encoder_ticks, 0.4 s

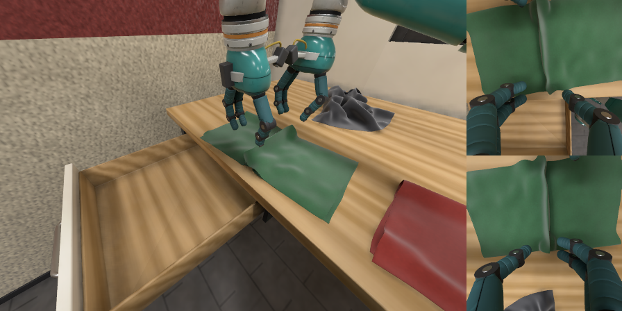R joints 60 36 -30 74 61 -106 1, 536 -212 889, -5 8 -100, 84 54 1, 40, tips 0 -29 145, 12 28 147, -12 28 147. L joints 96 21 -88 79 88 -67 102, 468 -82 886, 10 -11 -99, -92 -40 -5, 56, tips 0 37 146, 12 -36 146, -12 -36 146. Torso joints 486. Base. Head -8 40. Camera 192 -12 1053, 76 -11 -64, -14 -99 0
2731,2457,1703,2892,2738,842,2060,40,0,-29,145,12,28,147,-12,28,147,3144,2287,1043,2946,3055,1284,3203,56,0,37,146,12,-36,146,-12,-36,146,486,0,0,2048,1957,2503

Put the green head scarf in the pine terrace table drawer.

2714,2523,1649,3007,2804,855,2140,40,0,-29,145,12,28,147,-12,28,147,3160,2263,1034,2872,3061,1259,2985,56,0,37,146,12,-36,146,-12,-36,147,486,0,0,2048,1958,2503
